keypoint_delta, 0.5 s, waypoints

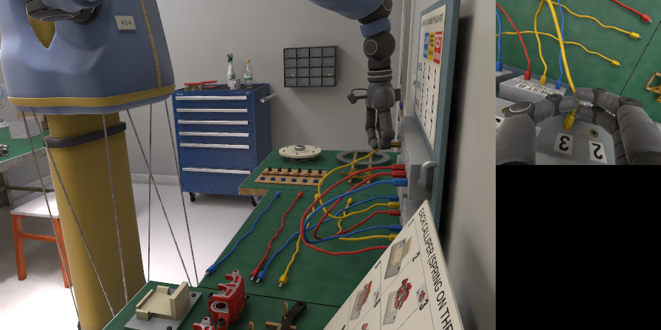R 343 284 1050, 6 100 -1, 5 1 100, 0, tips 0 -12 157, 15 4 162, -15 6 161. Base. Camera 499, -1 29 96, 100 5 0

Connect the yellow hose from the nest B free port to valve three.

R500494500500501496501501505t500494501i500508498m500507499 B500500500
